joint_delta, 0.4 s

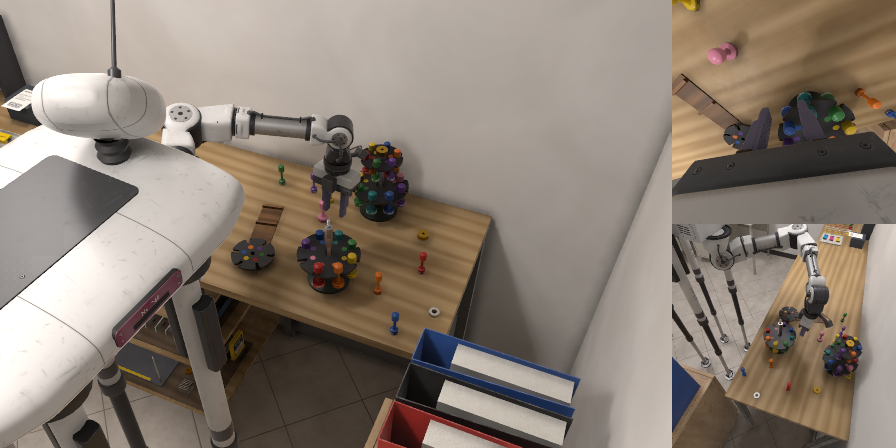R joints -40 101 94 103 -105 -87 -58, 710 -101 140, -10 0 -100, -7 -100 0, 38. Torso joints 686. Base. Camera -402 -706 1256, 65 35 -68, 48 -88 0

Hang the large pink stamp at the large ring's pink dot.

R467461520399578523816500 T501 B500500500
